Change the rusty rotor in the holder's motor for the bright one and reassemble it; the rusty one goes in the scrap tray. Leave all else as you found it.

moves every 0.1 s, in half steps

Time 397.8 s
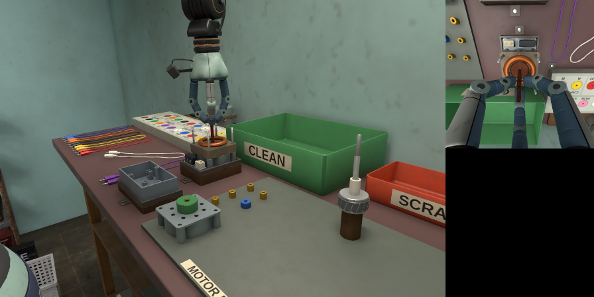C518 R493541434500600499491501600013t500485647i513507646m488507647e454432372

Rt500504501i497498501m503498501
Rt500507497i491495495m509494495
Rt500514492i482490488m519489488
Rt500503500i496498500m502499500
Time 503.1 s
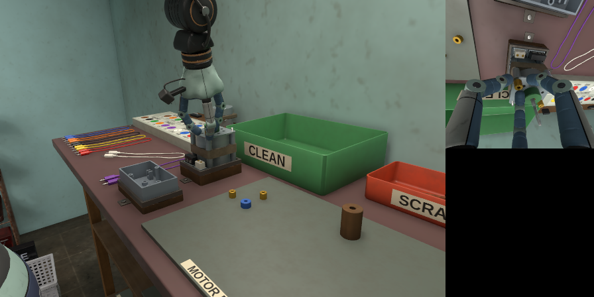C518 R491544422505596527462477589026t500479647i518511646m482510646e450422358

R500500500494386469500
R500500500494388469500
R500502500494386469500
R500502500496388470500
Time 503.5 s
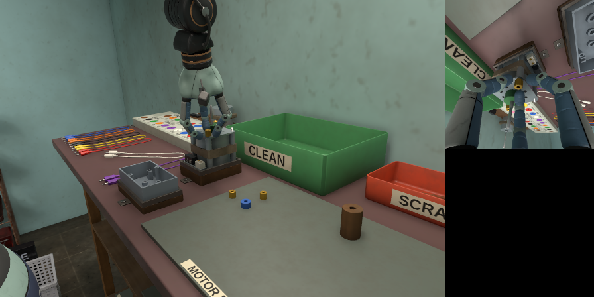C518 R491544422505596526405497530026t500479647i518511646m482510646e450422358

R500500500493386471500t500505500i497498501m503498501
R500498500489384471500
R502500501485400478500t500505500i496498500m504498500
R501500503484430487500t500505500i495497500m505497500
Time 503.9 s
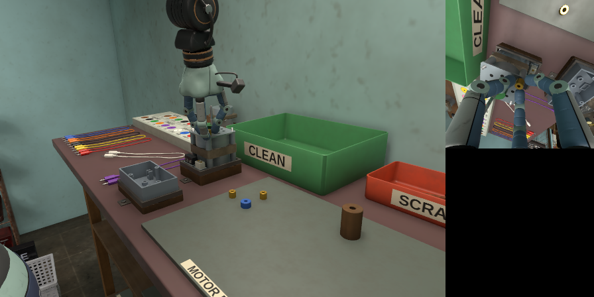C518 R491544421504598521412513454018t500484647i515509647m485509647e450423359

R499500502487458494500t500505500i495497500m505497500
Rt500505500i495497500m505497500
R500500500498496499500t500500499i499499500m505497500
Rt500500499i500500499m505497499
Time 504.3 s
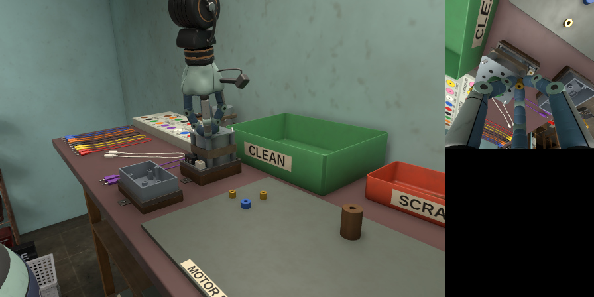C518 R491544422503598517419513443011t500486647i513507648m490506648e451423360

Rt500505498i495497498m504498498
R500500500500526504500t500509497i490494495m507496495
R500500500503572512500t500510496i488493494m508495494
R500500500504606517500
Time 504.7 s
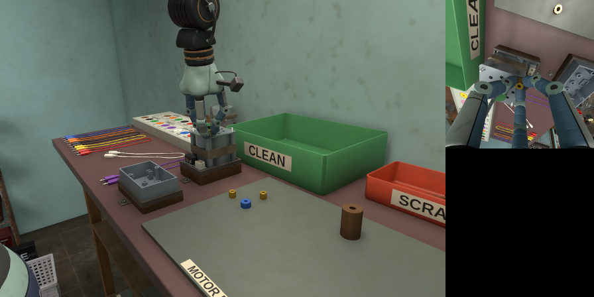C518 R491544422503598518404508474009t500487647i511506647m491506646e451423360

R500500500503616519500t500510496m509493495
R500500500504616521500t500511495i488493493m510492493
R500500500504616521500i487493493m511491493
R500500500502618520500
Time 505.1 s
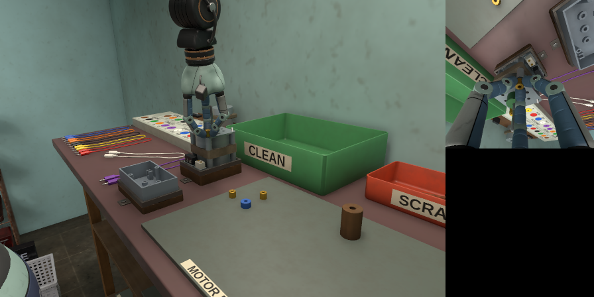C518 R492544422503598517418492557008t500487647i511506647m491506647e451424360

R498500499503618519500
R499500497503616519500
R499498497505618519500
R498500499505618519500
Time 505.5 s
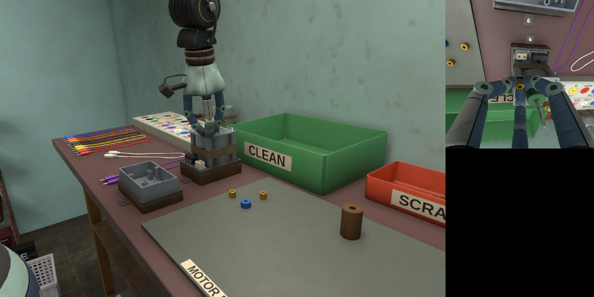C518 R492544422503599517493483598008t500488647i511507647m491507647e451424360

R498500499505618519500m511489492
R498498499505616519500
R498498499504616521500
R498500499504616521500
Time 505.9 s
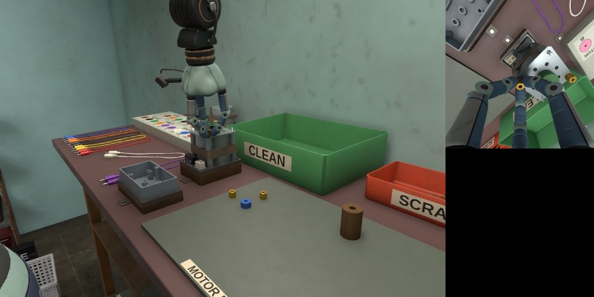C518 R492544421503599517572487568008t500488647i511507647m491507647e451424360

R498500499505616519500
R498498499505618519500
R497498501505616519500
R497498501503616519500i487491491
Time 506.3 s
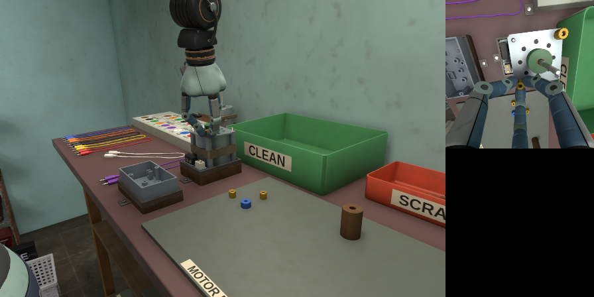C518 R492544421503599517599500487008t500488647i511507647m491506646e451424360

R497498501503614519500
R497498501505616519500
R497498501505616519500
R497498501505614519500i487492492m509489493
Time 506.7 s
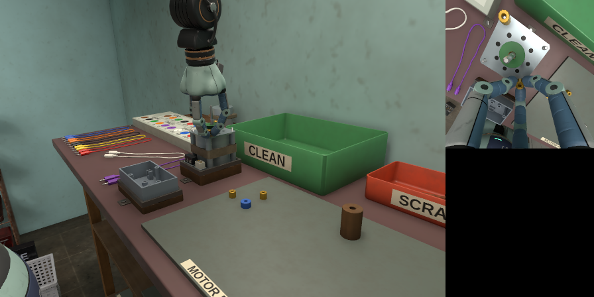C518 R491544421502599517553513416008t500487647i511506647m492506646e451424360

R498498504503616519500
R498498504504616517500
R499498502504618517500
R499498502504600517500
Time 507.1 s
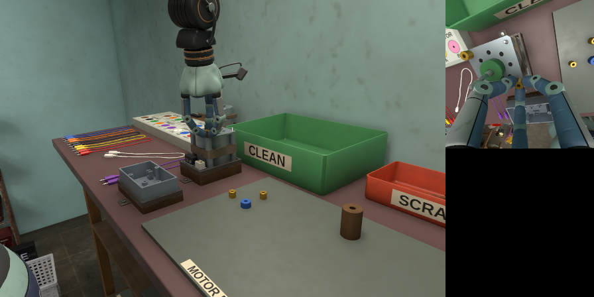C518 R491544421503599517470517406008t500487647i511506647m492505646e451423360

R499498502503572512500
R501498503504542506500t500506497i493497497m504494497
R502498501505518502500t500501500i500500501m501500500
R500498500507478494500t500498500i502501500m498501500
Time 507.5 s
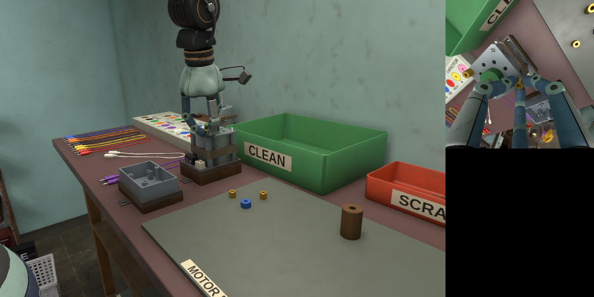C518 R491544421503598519447518417010t500486648i512507647m491507647e451423360

R500500500512430483500t500496500i504502500m497502500
R501500498511400474500t500491499i507504499m492504499
R501500498504388471500t500493499i507503499m492504500
R500500500496386470500t500496499i504502499m494503500
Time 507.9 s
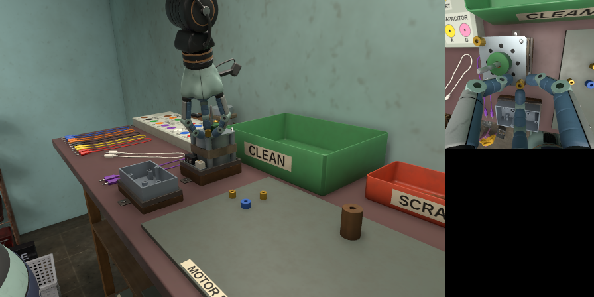C518 R491544421504596527519525405025t500478647i518510646m484510646e450422357

R500502500494386469500i501501500
R500500500496386470500t500501500
R500500500496386470500
R500500500496384470500
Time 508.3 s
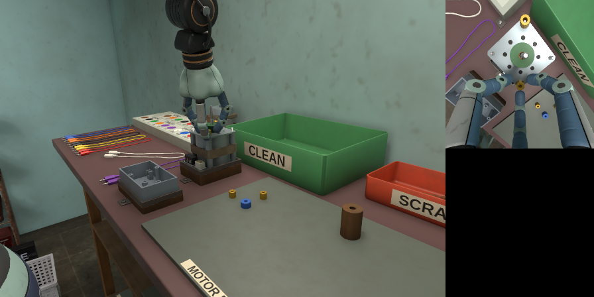C518 R491544421504596527588509453026t500479647i518511646m482511646e450422358

R500500500494384469500
R500500500494386469500
R500500500496386470500
R500500500495388472500
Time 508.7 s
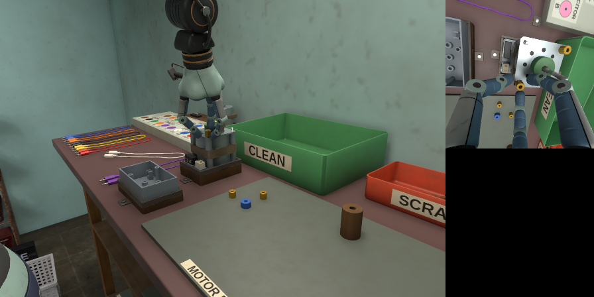C518 R491544421504596526592486536026t500479647i518511646m482511646e450422358

R500500500494386469500
R500500500494386469500
R500500500496386470500
R500500500496384470500
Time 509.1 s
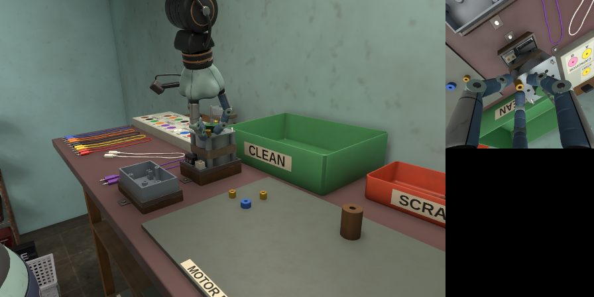C518 R491544421504596526529473592026t500479647i518511646m482511646e450422358

R500500500494386469500
R500500500494386469500
R500500500496386470500
R500500500496386470500
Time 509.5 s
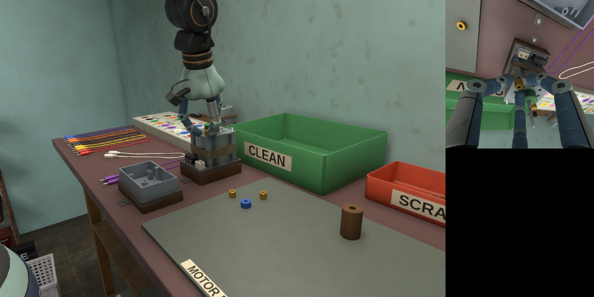C518 R491544421504596527445480581026t500479647i518511646m482511646e450422358

R500500500494388469500
R500500500494386469500
R500500500494384469500
R500500500493384471500t500505500i496497500m503497500
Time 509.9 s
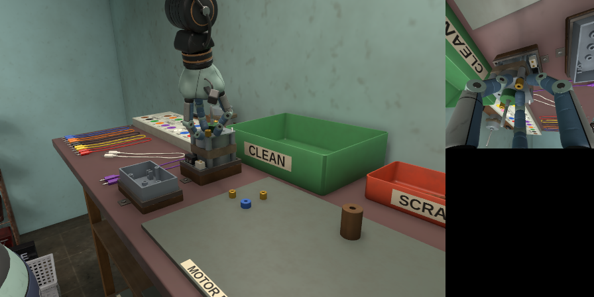C518 R491544421505596526401502511026t500479647i518511646m482511646e450422358

R500500500490384472500
R500500500486398477500t500505500m504497500
R501500503485426485500t500505500i496497500m504498500
R501500503487456494500t500505500i496498500m504498500
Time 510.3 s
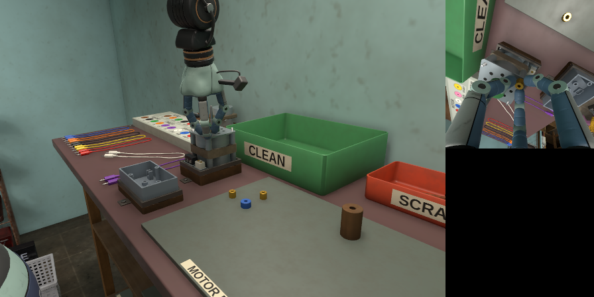C518 R492544422503598519416513447014t500485647i513508647m486508646e451423359

R500500500492480499500t500505500i496498500m504498500
Rt500500499i495497500m504498500
Rt500500499i500500499m504498500
Rt500506497i496497497m504498497
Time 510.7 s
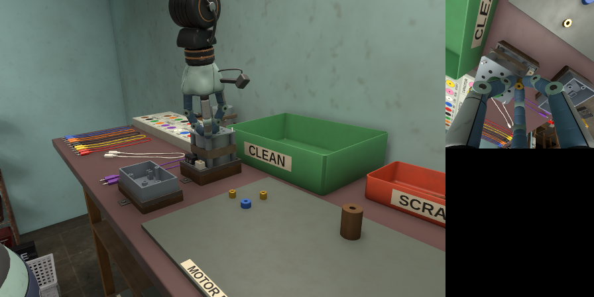C518 R491544421503599517419512443011t500485647i512506647m489506647e451423360

R499500502501522503500t500511496i492496495m508496495
R500500500502568510500t500512495i489494494m509495494
R498500499504602517500t500510496i490495495m507495496
R498500499505614519500i489494495m508494495
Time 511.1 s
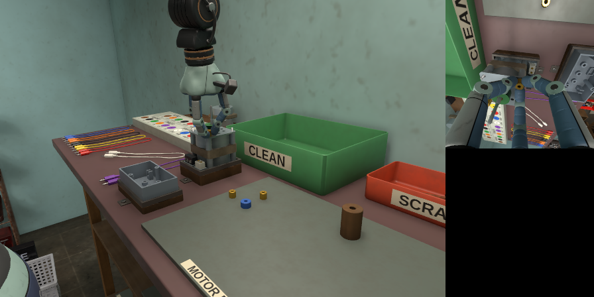C518 R492544422503598517400504494009t500487647i511506646m490506646e451423360

R498500499505616519500t500511495i488494494m510493494
R498500499502614520500i488494493
R498500499502616520500m511492493
R497500501503616519500
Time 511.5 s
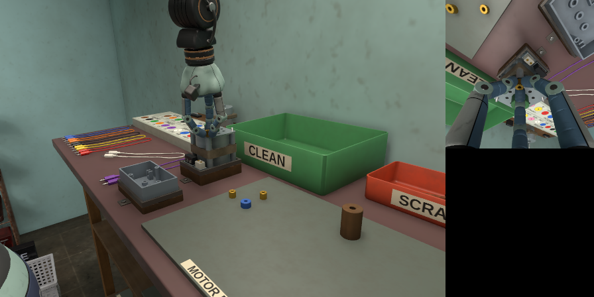C518 R492544421503599517431490572008t500488647i510505646m489507646e451423360

R497500501505618519500i488495494
R497500501505618519500
R498498499504618521500
R497498501504616521500
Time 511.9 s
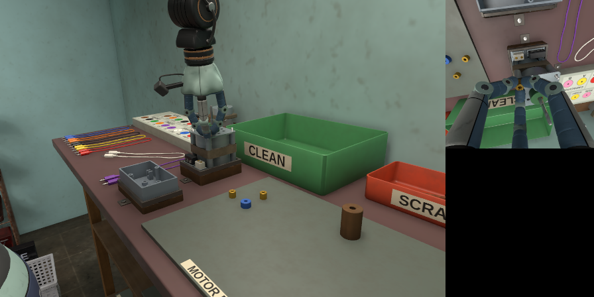C518 R491544421503599517513483598008t500489647i510505646m489507647e451423360

R499500502505616519500
R499500502505616519500i489496493m511490492
R500498500505616519500
R500500500503616519500
